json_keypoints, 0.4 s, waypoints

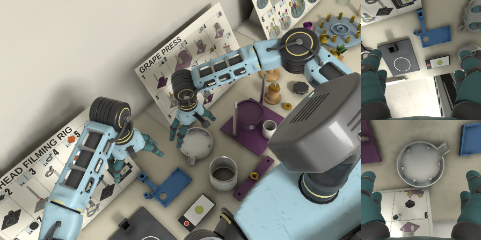R 478 41 118, -1 -1 -100, -15 99 -1, 112, tips 19 -74 127, 19 74 127, -19 74 127, -19 -74 126. L 401 256 253, 0 0 -100, 0 -100 0, 112, tips 19 66 131, 19 -66 131, -19 -66 131, -19 66 131. Base. Camera -52 271 1014, 53 -20 -82, -51 -85 -13
{"right": {"points": [479.0, 42.0, 238.3, 487.5, -24.0, 118.7, 468.4, 106.3, 118.0], "thumb": [18.7, -74.0, 126.7], "index": [18.6, 73.7, 126.6], "middle": [-18.6, 74.0, 126.8], "ring": [-18.6, -74.1, 126.4]}, "left": {"points": [401.2, 255.8, 373.2, 400.9, 189.9, 253.2, 400.9, 321.6, 253.1], "thumb": [18.6, 66.1, 131.0], "index": [18.6, -66.1, 131.0], "middle": [-18.6, -66.1, 131.0], "ring": [-18.6, 66.1, 131.0]}, "base": [0.0, 0.0, 0.000]}

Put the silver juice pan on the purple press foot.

{"right": {"points": [477.6, 39.0, 145.6, 486.2, -25.7, 25.3, 468.3, 104.8, 26.0], "thumb": [18.7, -74.3, 126.7], "index": [18.6, 74.4, 126.5], "middle": [-18.6, 74.2, 126.9], "ring": [-18.6, -74.3, 126.9]}, "base": [0.1, 0.0, 0.000]}
